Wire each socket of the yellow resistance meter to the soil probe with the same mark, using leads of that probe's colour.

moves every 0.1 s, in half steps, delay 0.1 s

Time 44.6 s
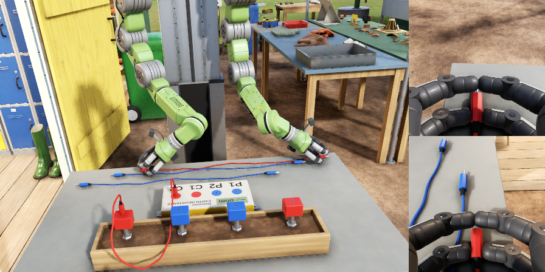C526 R433663518420560495494501600000t518493632i518505633m482513630r482486631e441592576 L600664528582558505506500400000t518508631i518495631m482487630r482513630e531601594

R500494503t500506498 L498494501
R498488504t500504497i500493496m500497499r500504499 L498486501
R498488501t500511491i500482487m500485491r500515491 L500486503
R498494501t500518484i500471475m500474481r500526481 L498494504
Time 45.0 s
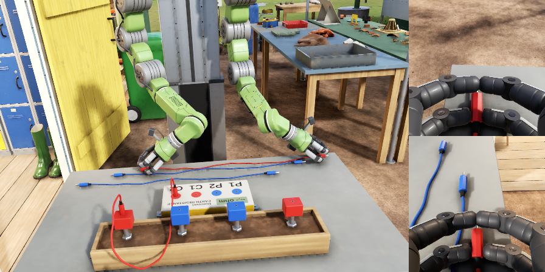C526 R433662518420560495494501600000t518494632i518505633m482512630r482488630e441592577 L600662528581558505506501400000t518508630i518495631m482487630r482513630e530601595

Rt500524477i500465463m500468471r500532471
Rt500523478i500466464m500468472r500532472
Rt500519482i500470471m500471477r500528477
R500496503t500517485i500473475m500474481r500526481 L500496500
R501480502t500511489i500480482m500478486r500522486 L503480490t500499499i500501499
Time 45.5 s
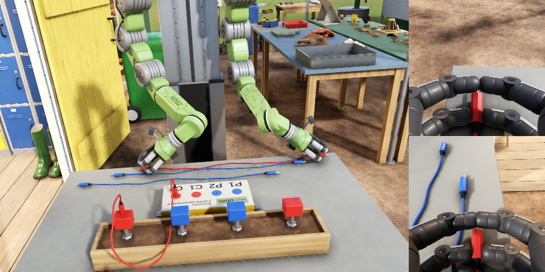C526 R433662518420560495494501600000t518495631i518504631m482512630r482488630e441591577 L600662528582558505506501400000t518508630i518495631m482487630r482513630e530601595

R500460500t500500496i500496493m500489495r500511495 L507460477t500501500i500497500m500503500r500497500
R502440499t500493499i500508499m500497500r500503500 L510436460t500502500i500495500
R502426496t500492501i500510501m500498500r500502500 L512422446498500501500i500495500m500503500r500497500
R505418494495506496500m500498500 L512414436494496505500r500496500
